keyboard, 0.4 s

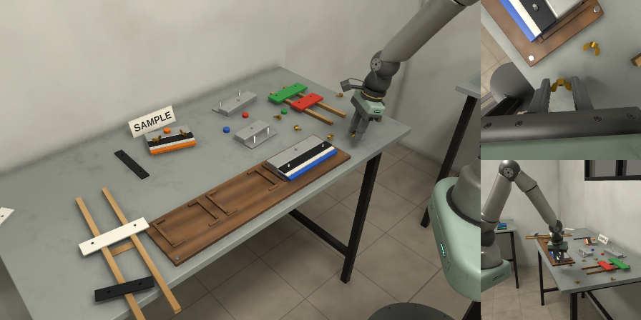R 345 711 1062, -21 98 -3, -18 -1 98, 31. Camera 768, 0 61 79, 100 0 0

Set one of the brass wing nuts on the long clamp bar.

> a48 r12 s22 i6 q6 l25 x10
